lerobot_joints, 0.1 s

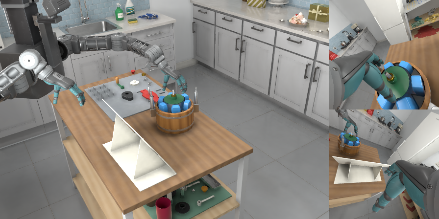R joints 93 95 -57 123 -82 85 -160, 401 -400 394, 0 0 -100, 98 17 0, 96, tips 15 -12 123, 21 106 124, 4 106 125, -13 107 122. L joints 88 23 -85 67 64 -60 39, 733 87 214, 4 -3 -100, -98 18 -4, 96, tips 15 11 123, 21 -105 125, 4 -105 125, -12 -105 122. Torso joints 376. Base. Camera 1088 -1454 1035, -22 83 -51, 97 23 -6
{"right_j1.pos": 92.9, "right_j2.pos": 95.4, "right_j3.pos": -56.9, "right_j4.pos": 123.1, "right_j5.pos": -82.4, "right_j6.pos": 85.2, "right_j7.pos": -159.8, "right_grip.pos": 100, "right_thumb_x.pos": 15.0, "right_thumb_y.pos": -12.0, "right_thumb_z.pos": 123.1, "right_index_x.pos": 21.1, "right_index_y.pos": 105.7, "right_index_z.pos": 124.2, "right_middle_x.pos": 4.0, "right_middle_y.pos": 106.3, "right_middle_z.pos": 125.3, "right_ring_x.pos": -12.5, "right_ring_y.pos": 106.7, "right_ring_z.pos": 121.6, "left_j1.pos": 88.5, "left_j2.pos": 23.1, "left_j3.pos": -85.0, "left_j4.pos": 67.0, "left_j5.pos": 64.3, "left_j6.pos": -60.5, "left_j7.pos": 39.5, "left_grip.pos": 100, "left_thumb_x.pos": 15.2, "left_thumb_y.pos": 11.5, "left_thumb_z.pos": 123.3, "left_index_x.pos": 21.1, "left_index_y.pos": -104.7, "left_index_z.pos": 124.6, "left_middle_x.pos": 4.1, "left_middle_y.pos": -104.8, "left_middle_z.pos": 125.1, "left_ring_x.pos": -12.2, "left_ring_y.pos": -105.1, "left_ring_z.pos": 121.9, "t1.pos": 375.5, "forward.pos": 0.0, "left.pos": 0.0, "turn_left.pos": 0.0}

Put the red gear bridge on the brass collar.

{"right_j1.pos": 92.9, "right_j2.pos": 95.4, "right_j3.pos": -56.9, "right_j4.pos": 123.1, "right_j5.pos": -82.4, "right_j6.pos": 85.2, "right_j7.pos": -159.8, "right_grip.pos": 100, "right_thumb_x.pos": 14.9, "right_thumb_y.pos": -12.0, "right_thumb_z.pos": 123.1, "right_index_x.pos": 21.1, "right_index_y.pos": 105.6, "right_index_z.pos": 124.2, "right_middle_x.pos": 3.9, "right_middle_y.pos": 106.3, "right_middle_z.pos": 125.3, "right_ring_x.pos": -12.6, "right_ring_y.pos": 106.7, "right_ring_z.pos": 121.6, "left_j1.pos": 88.7, "left_j2.pos": 28.4, "left_j3.pos": -85.2, "left_j4.pos": 75.0, "left_j5.pos": 61.9, "left_j6.pos": -63.2, "left_j7.pos": 45.6, "left_grip.pos": 100, "left_thumb_x.pos": 15.3, "left_thumb_y.pos": 10.0, "left_thumb_z.pos": 124.0, "left_index_x.pos": 21.2, "left_index_y.pos": -103.3, "left_index_z.pos": 125.0, "left_middle_x.pos": 4.1, "left_middle_y.pos": -103.1, "left_middle_z.pos": 125.1, "left_ring_x.pos": -12.3, "left_ring_y.pos": -103.6, "left_ring_z.pos": 121.9, "t1.pos": 375.6, "forward.pos": 0.2, "left.pos": -0.2, "turn_left.pos": 0.0}
